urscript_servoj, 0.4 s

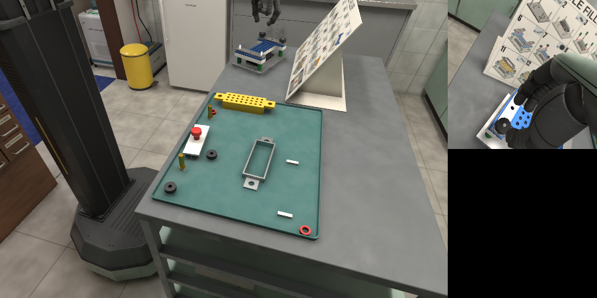R joints -64 33 70 -35 -91 69, 465 534 1021, 0 0 -100, 99 -16 0, 37, tips 20 28 148, 30 84 150, 8 84 150, -13 48 79. Torso joints 817. Camera 704 -603 1370, -24 69 -68, 94 34 1
servoj([-1.1169, 0.5791, 1.2145, -0.6132, -1.5795, 1.2029])
rq_move(174)
set_thumb([0.020, 0.028, 0.148])
set_index([0.030, 0.084, 0.150])
set_middle([0.008, 0.084, 0.150])
set_ring([-0.013, 0.048, 0.079])
set_torso([0.817])

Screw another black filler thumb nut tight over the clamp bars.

servoj([-1.0873, 0.4878, 1.3780, -0.5912, -1.5700, 1.0799])
rq_move(170)
set_thumb([0.020, 0.027, 0.148])
set_middle([0.009, 0.084, 0.150])
